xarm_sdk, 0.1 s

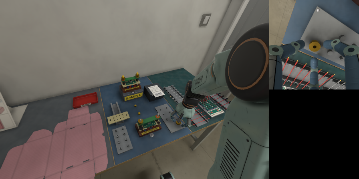R 308 -195 40, 1 -1 -100, 100 1 1, 44, tips 0 -31 147, 26 15 147, -25 15 146. Base. Camera 62 181 611, 70 -26 -67, -34 -94 0
arm.set_servo_cartesian([307.9, -194.7, 40.4, 179.5, 0.3, 90.4])
arm.set_gripper_position(264)
arm.move_thumb(0.0, -30.6, 146.8)
arm.move_index(26.2, 15.4, 146.6)
arm.move_middle(-25.2, 14.9, 146.3)
base.move(0.0, 0.0, 0.0)

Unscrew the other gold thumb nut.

arm.set_servo_cartesian([308.6, -188.5, 82.2, 179.4, 0.4, 75.1])
arm.set_gripper_position(276)
arm.move_thumb(0.0, -31.1, 146.8)
arm.move_index(26.9, 16.1, 146.5)
arm.move_middle(-27.3, 15.9, 146.4)
base.move(-0.1, 0.1, 0.0)
